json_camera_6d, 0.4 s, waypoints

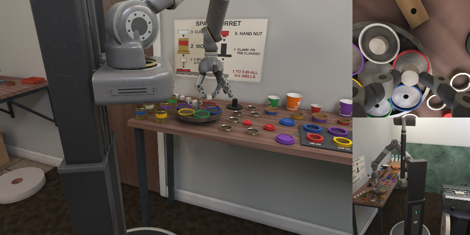R 162 -115 1183, 1 92 39, 97 -11 22, 24, tips 0 -27 176, 30 101 174, 0 21 177, -30 99 175. Base. Camera 458, -1 -92 -39
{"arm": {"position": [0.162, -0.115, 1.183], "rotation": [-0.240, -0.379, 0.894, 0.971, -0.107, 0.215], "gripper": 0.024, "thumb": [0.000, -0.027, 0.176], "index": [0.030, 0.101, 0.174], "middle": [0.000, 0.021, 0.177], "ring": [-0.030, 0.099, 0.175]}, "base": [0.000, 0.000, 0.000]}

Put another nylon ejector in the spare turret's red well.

{"arm": {"position": [0.164, -0.103, 1.184], "rotation": [-0.240, -0.374, 0.896, 0.971, -0.105, 0.216], "gripper": 0.010, "thumb": [0.000, -0.012, 0.171], "index": [0.030, 0.096, 0.176], "middle": [0.000, 0.001, 0.169], "ring": [-0.030, 0.094, 0.177]}, "base": [0.000, 0.000, 0.000]}
